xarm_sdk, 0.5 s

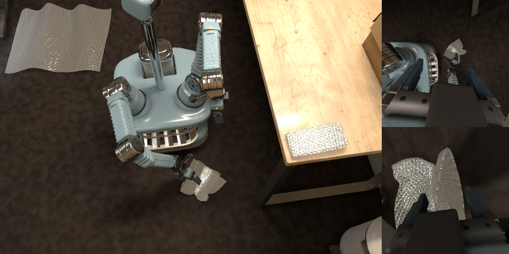R 437 95 54, 22 36 -91, -48 -77 -42, 82. L 331 242 659, 3 14 -99, 98 -17 0, 93. Camera 950 89 1930, -40 2 -91, 14 99 -4
right.set_servo_cartesian([437.2, 95.1, 54.2, -155.0, 0.4, -31.9])
right.set_gripper_position(739)
left.set_servo_cartesian([331.1, 241.9, 659.3, 179.8, -8.1, 80.1])
left.set_gripper_position(844)

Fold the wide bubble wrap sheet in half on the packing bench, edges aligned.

right.set_servo_cartesian([437.3, 95.2, 54.1, -154.9, 0.6, -31.9])
right.set_gripper_position(67)
left.set_servo_cartesian([331.3, 241.7, 659.3, 179.8, -8.1, 80.1])
